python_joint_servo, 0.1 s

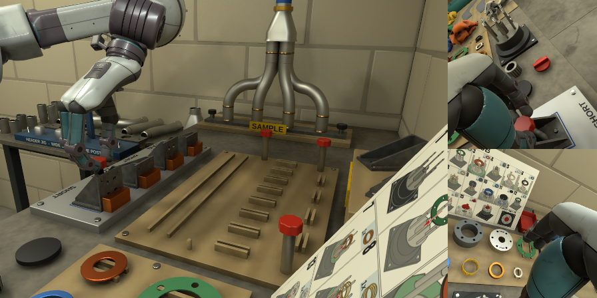R joints 137 34 -72 101 71 -97 63, 774 -59 322, 0 0 -100, 100 -1 0, 119, tips 21 -14 152, 30 130 154, 6 130 155. L joints -20 113 53 116 119 -49 -33, 644 253 94, 1 1 -100, -37 93 1, 20, tips 22 -37 153, 34 -77 155, 9 -77 154. Torso joints 323. Base. Camera 1164 31 295, -66 68 -33, 71 70 2
right.servo_j([2.386, 0.597, -1.259, 1.754, 1.234, -1.696, 1.092])
right.gripper.move(0.119)
right.move_thumb(0.021, -0.014, 0.152)
right.move_index(0.030, 0.130, 0.154)
right.move_middle(0.006, 0.130, 0.155)
left.servo_j([-0.343, 1.976, 0.921, 2.016, 2.085, -0.853, -0.580])
left.gripper.move(0.020)
left.move_thumb(0.022, -0.037, 0.153)
left.move_index(0.034, -0.077, 0.155)
left.move_middle(0.009, -0.077, 0.154)
torso.move(0.323)
base.move(0.000, 0.000, 0.000)

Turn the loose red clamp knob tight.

left.servo_j([-0.447, 2.040, 1.013, 1.892, 2.311, -1.046, -1.031])
left.gripper.move(0.005)
left.move_thumb(0.023, -0.062, 0.145)
left.move_index(0.031, -0.064, 0.151)
left.move_middle(0.009, -0.066, 0.149)
